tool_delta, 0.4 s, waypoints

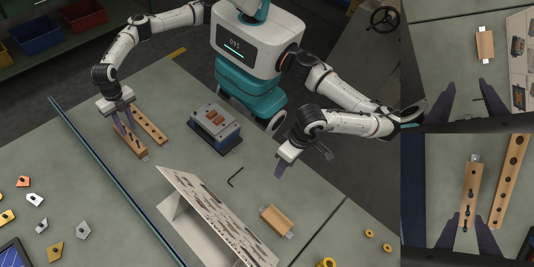R -274 860 628, 11 98 -13, 74 1 68, 34. L 278 793 422, 0 100 0, -74 0 -68, 53. Base. Camera 983, 1 82 58, 100 -1 0

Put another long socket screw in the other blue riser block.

R502500518500499500500 L500500500
